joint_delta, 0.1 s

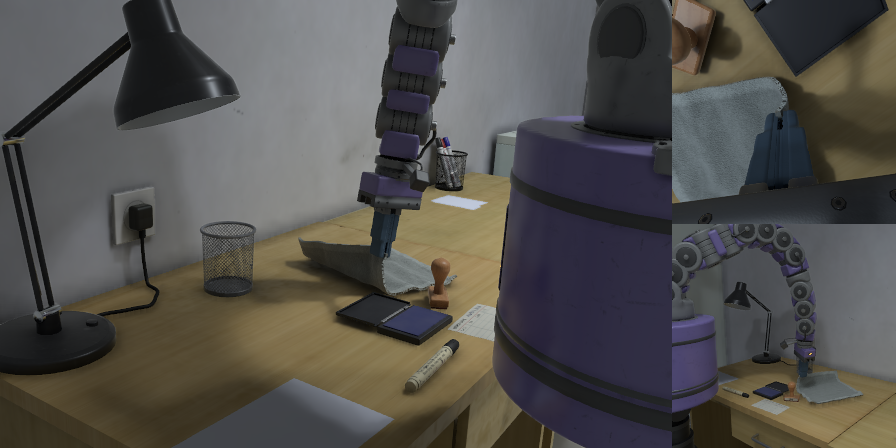R joints 35 22 -5 24 36 7 -36, 477 -211 829, 5 13 -99, 38 91 14, 2. Torso joints 189. Camera -96 731 1172, 56 -79 -27, -81 -59 4

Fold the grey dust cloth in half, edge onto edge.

R553505539484458530430498
